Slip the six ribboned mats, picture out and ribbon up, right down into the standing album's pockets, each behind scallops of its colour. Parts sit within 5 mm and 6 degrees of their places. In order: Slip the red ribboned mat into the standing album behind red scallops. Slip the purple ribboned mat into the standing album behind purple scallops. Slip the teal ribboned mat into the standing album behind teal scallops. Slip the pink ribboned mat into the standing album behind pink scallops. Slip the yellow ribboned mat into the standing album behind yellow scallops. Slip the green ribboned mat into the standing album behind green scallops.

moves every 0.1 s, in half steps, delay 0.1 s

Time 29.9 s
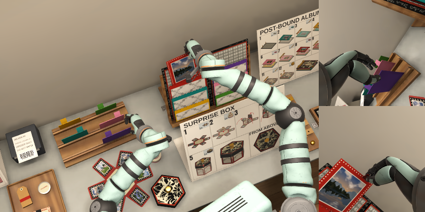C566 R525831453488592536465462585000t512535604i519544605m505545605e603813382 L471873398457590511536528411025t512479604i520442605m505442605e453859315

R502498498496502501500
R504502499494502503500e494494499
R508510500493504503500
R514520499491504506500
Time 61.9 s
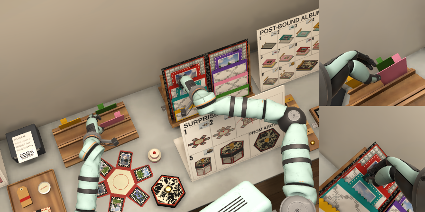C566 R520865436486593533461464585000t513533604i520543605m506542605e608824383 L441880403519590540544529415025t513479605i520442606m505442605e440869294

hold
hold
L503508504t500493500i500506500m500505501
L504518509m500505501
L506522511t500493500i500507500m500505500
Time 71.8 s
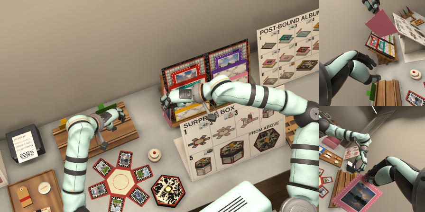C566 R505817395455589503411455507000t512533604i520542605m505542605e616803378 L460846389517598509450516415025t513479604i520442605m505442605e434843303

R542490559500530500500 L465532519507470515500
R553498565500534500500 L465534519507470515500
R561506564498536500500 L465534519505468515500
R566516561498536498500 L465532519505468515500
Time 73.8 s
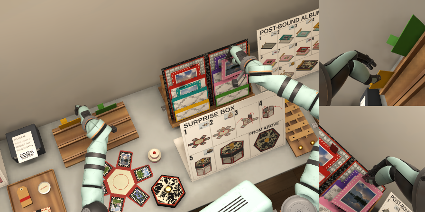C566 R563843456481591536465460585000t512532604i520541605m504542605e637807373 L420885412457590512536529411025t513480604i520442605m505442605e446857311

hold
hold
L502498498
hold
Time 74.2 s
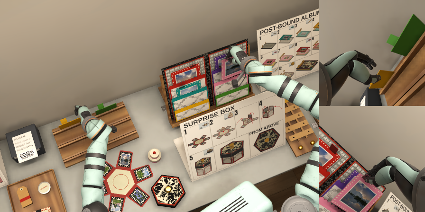C566 R563843456481591536465459584000t512532604i520541605m504542605e637807373 L421885411457590512536529411025t513480604i520442605m505442605e446856311

hold
hold
R499496496
R499496496
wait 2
R498500502498502502500
R498504509497506505500
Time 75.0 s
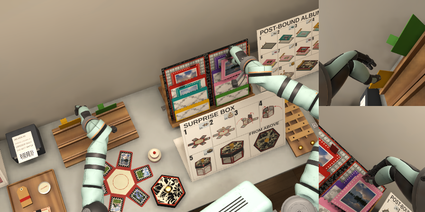C566 R563843456481591536466459585000t512532604i520541605m504542605e637807373 L421885411457590512536529411025t513480604i520442605m505442605e446857311

R496506511495506507500
R496508511495506507500
R496508509
R496508509498500500500
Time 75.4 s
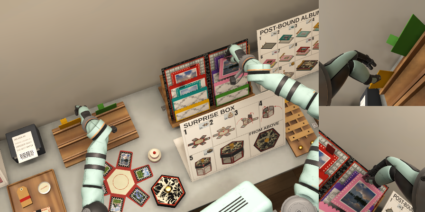C566 R562845458478592534471461587000t512532604i520541605m504542605e635809374 L421885411457590512536529411025t513480604i520442605m505442605e446857311

R497510505500500500500
R500510498504500501500
R502510491
R505512493500500500500e498498500
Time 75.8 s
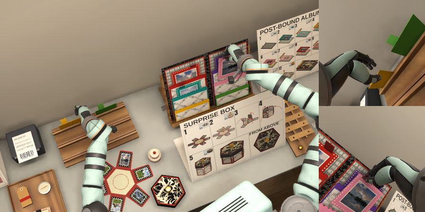C566 R561848460478591535471460587000t512532604i520541605m504542605e634811375 L421885411457590512536529411025t513480604i520442605m505442605e446857311

R507508497e496498501
R510500500498500498500
R508498500
hold
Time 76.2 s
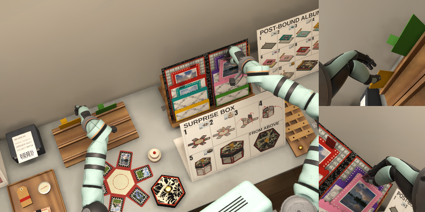C566 R563850460478592534471461587000t512532604i520541605m504542605e635810375 L421885411457590512536529411025t513480604i520442605m505442605e446857311

hold
hold
R500498498500502498500
R499502496501502496500
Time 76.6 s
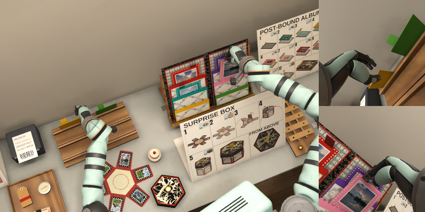C566 R563850460479592533471462588000t512532604i520541605m504542605e634810375 L421885411457590512536529411025t513480604i520442605m505442605e446857311

R495510493501500494500
R492518489499496492500
R491528485498496490500
R492536481500496490500
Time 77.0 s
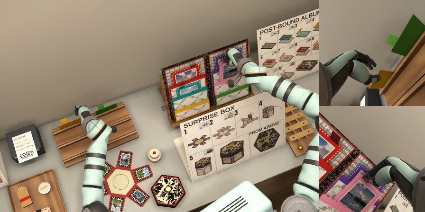C566 R562854459483593533468463587000t512532604i520541605m504542605e634811375 L421885411457590512536529411025t513480604i520442605m505442605e446857311

R498542478
R502542479504498499500
R503532483
R504520487500500500500t500511496i499497499m501495497
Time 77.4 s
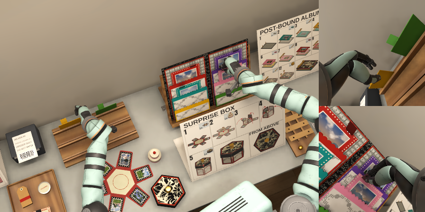C566 R562863455486593534465463586000t512532604i520541605m504542605e634814376 L421885411457590512536529411025t513480604i520442605m505442605e446857311

R503508493
hold
hold
L490506500t500497500i500503500m500502500
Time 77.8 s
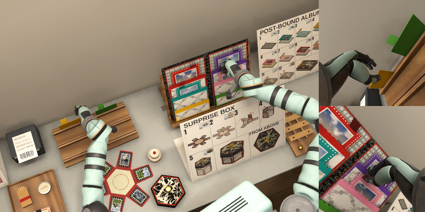C566 R562866454486593534465463586000t512533604i520542606m506542605e635816376 L421885411457590512536529411025t513480604i520442605m505442605e446857311

L480516504t500495500i500505500m500504500
L480520504500498500500i500505500
L482522503t500496500i499505500m500504500
L486522501t499496500i499505500m500504500
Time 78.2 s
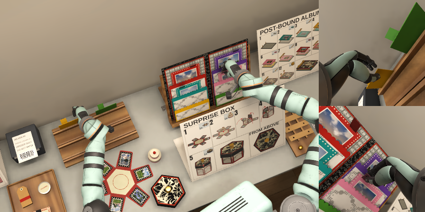C566 R562866454486593534465464586000t512533604i520542606m506542605e635816376 L417890413457590511537528411017t513475604i520447605m505445605e447856312

L490518500t499496500i500505500m500504500
L493508497t500496500i500505500m500504500
Lt500496500i500506500m500504500
Lt500496500i500506500m500504500
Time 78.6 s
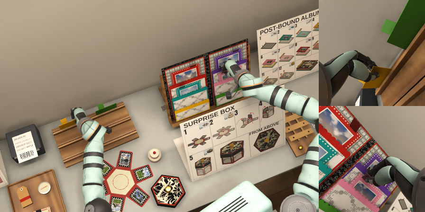C566 R562866454486593534465464586000t512533604i520542606m506542605e635816376 L415893413457590511537528411007t513471604i520453606m505450605e449856313

Lt500496500m500504500
Lt500496500i500503499m500504500
Lt500501500m500504500
Rt501511496 Lt500499499i499503499m500501500
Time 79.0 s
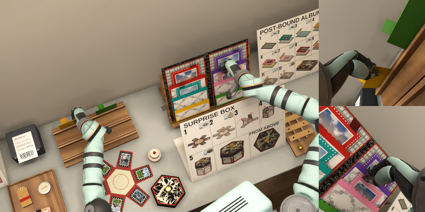C566 R562866454486593534465464586000t512533604i520542606m506542605e635816376 L415893413457590511537529411000t513468605i521456606m505455605e449856313

Lt500494498i499504499m500501499
Lt501489496i498506498m500502498
Lt501488496i498507498m499503498
Rt501508497i499497499m499496498 L502494498
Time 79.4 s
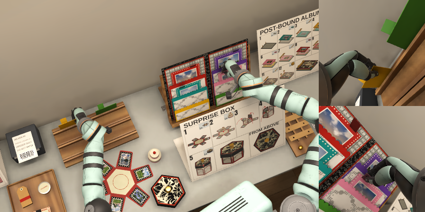C566 R562866454486593534465464586000t512533604i520542606m506542605e635816376 L415893413457590511537529412000t513467604i520457606m505456604e449856313

R501498496t500503499i500499500m499499499 L503476493
Rt500499500i500501500m500501500 L506454489
R501498494t500499500i500501500m500501500 L508440486500502500500
R501494494t500498500i500502500m501502500 L515434481500506500500
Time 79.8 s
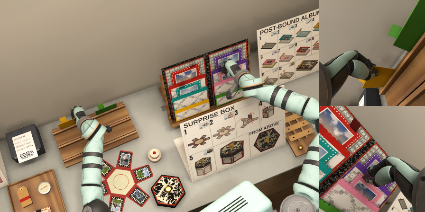C566 R562866454486593534465463586000t512531604i520542606m506544605e636816375 L416885412457590512536529411000t512467604i520459605m505456604e446855311

R502480491t500498500i501506501m500503500 L533440471500514500500
R503464483500498500500t500494500i500508500m500507500 L554448463500526500500
R494450471500490500500t500489500i500517499m500512500 L566454459500532500500e465500458
R484444458500482500500i500517499m500512500 L571460456500534500500e468496459
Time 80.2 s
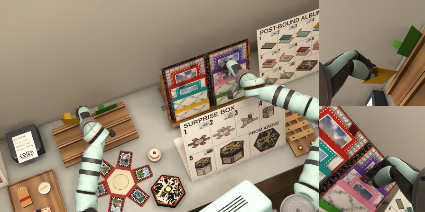C566 R562861451485593533464464586007t512527604i520547606m506548605e637814374 L424875406459589518523529407000t512467604i520459605m505455604e441856305

R472452448500472500500t501495500i500510499m499508500 L573466458500536498500
R463462444500466500500i500502500e504474489 L572468460500536498500
R459468443500464500500 L572466460498536498500
R457466443500464500500 L572466460498538498500
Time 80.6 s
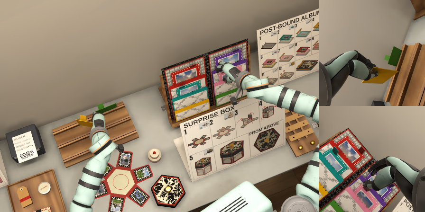C566 R556851440479593530446463576026t513520604i520559605m506558605e640808371 L441867398465589528498529404000t512467604i520459605m505455604e434855296

R459466443500464500500 L572466460500538498500
R459464443500462500500 L571464458500536498500
R458464441498462500500 L571464458500536498500
R458466441498462500500 L574466460500536498500
